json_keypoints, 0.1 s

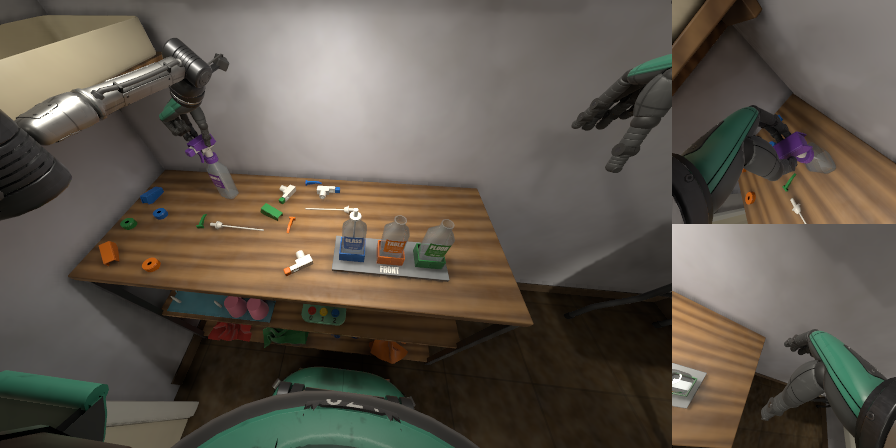R 477 -351 355, 0 0 -100, 98 -18 0, 96, tips 15 -12 123, 21 106 124, 4 106 125, -13 107 122, -28 104 102. L 651 448 211, 1 2 -100, -29 -96 -2, 27, tips 15 -24 124, 24 -66 126, 6 -66 125, -10 -43 56, -22 -42 51. Base. Camera 127 9 546, 62 8 -78, 11 -99 -1
{"right": {"points": [477.3, -350.9, 475.3, 420.3, -341.2, 355.2, 534.5, -361.5, 355.3], "thumb": [15.0, -12.0, 123.1], "index": [21.1, 105.6, 124.2], "middle": [4.0, 106.3, 125.3], "ring": [-12.5, 106.7, 121.6], "little": [-28.1, 104.4, 102.2]}, "left": {"points": [650.0, 446.0, 330.9, 644.1, 425.3, 210.5, 657.8, 470.4, 211.3], "thumb": [15.5, -23.9, 124.4], "index": [23.8, -65.9, 125.6], "middle": [6.4, -66.2, 125.0], "ring": [-10.4, -42.5, 55.8], "little": [-22.2, -41.8, 50.6]}, "base": [0.0, 0.0, 0.000]}

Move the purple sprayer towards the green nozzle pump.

{"right": {"points": [477.2, -351.1, 475.3, 420.2, -341.4, 355.2, 534.4, -361.7, 355.4], "thumb": [14.9, -12.0, 123.1]}, "left": {"points": [649.9, 446.0, 331.2, 641.9, 418.2, 210.7, 659.9, 477.5, 211.7], "thumb": [15.5, -18.5, 124.4], "index": [23.8, -75.5, 125.6], "middle": [6.3, -75.0, 125.0], "ring": [-9.9, -39.9, 60.4], "little": [-21.7, -40.2, 53.7]}}
